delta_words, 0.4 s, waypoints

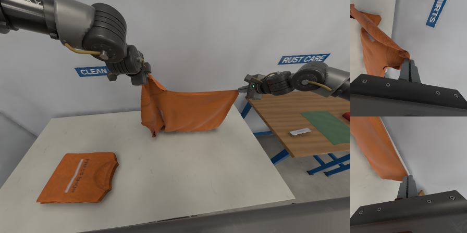R 360 405 560, -22 66 72, 15 -70 70, 2. L -131 279 500, 4 63 77, -13 -76 63, 3. Base. Head -6 48. Camera 828, 0 74 67, 100 0 0

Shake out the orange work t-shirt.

R right 2 down 2 near 3 tipnear 1 close 2 L right 1 down 3 near 3 tipnear 1 open 1 B500500500 E500500
